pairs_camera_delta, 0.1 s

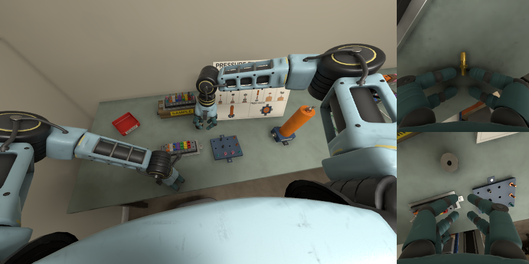R 29 -36 594, -1 56 83, 99 11 -6, 15, tips 19 -16 131, 19 16 131, -19 16 131, -19 -16 131. L -125 217 606, -1 53 85, 83 47 -29, 18, tips 19 17 109, 19 -17 109, -19 -17 109, -19 17 109. Base. Head -11 58. Camera 622, 0 -52 -85

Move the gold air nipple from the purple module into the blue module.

R: position x=+0 y=+0 z=+0 grip=-1 thumb thumb_x=+0 thumb_y=+0 thumb_z=+0 index index_x=+0 index_y=+0 index_z=+0 middle middle_x=+0 middle_y=+0 middle_z=+0 ring ring_x=+0 ring_y=+0 ring_z=+0 | L: position x=+0 y=+4 z=+5 grip=+1 thumb thumb_x=+0 thumb_y=+0 thumb_z=+0 index index_x=+0 index_y=+0 index_z=+0 middle middle_x=+0 middle_y=+0 middle_z=+0 ring ring_x=+0 ring_y=+0 ring_z=+0 | base forward=+0 left=+0 turn_left=+0.0
